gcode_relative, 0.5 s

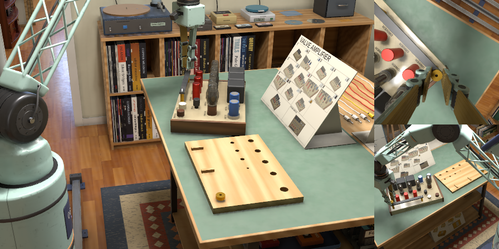R 648 581 140, -1 0 -100, -35 94 0, 25. Camera 233 -1270 809, 19 87 -45, 98 -22 0

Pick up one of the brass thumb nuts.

G91 G1 X0.2 Y0.0 Z-10.7 A0.0 B0.0 C0.0 S0.0
